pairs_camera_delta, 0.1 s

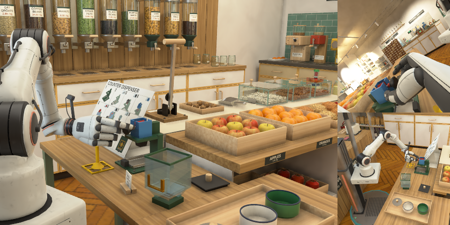R -156 53 1326, 94 11 33, 33 -2 -94, 43, tips 22 21 176, 22 110 178, 8 61 104, -14 56 91, -30 56 83. Base. Camera 515, 1 -97 -23

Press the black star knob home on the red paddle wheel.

position x=-3 y=+0 z=-2 grip=-2 thumb thumb_x=-1 thumb_y=+2 thumb_z=+0 index index_x=+0 index_y=+0 index_z=+0 middle middle_x=+0 middle_y=+0 middle_z=+1 ring ring_x=+0 ring_y=+1 ring_z=+2 little little_x=+0 little_y=+0 little_z=+1 | base forward=+0 left=+0 turn_left=+0.0
